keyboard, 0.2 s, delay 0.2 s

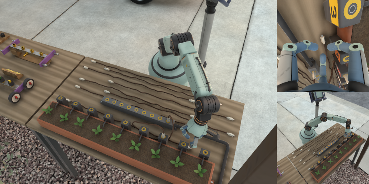R 221 988 515, -13 99 -11, -92 -16 -36, 26, tips 0 -21 133, 18 11 133, -18 11 133. Base. Camera 1908, -3 77 64, 100 3 0

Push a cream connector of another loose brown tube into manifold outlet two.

> f1 x1
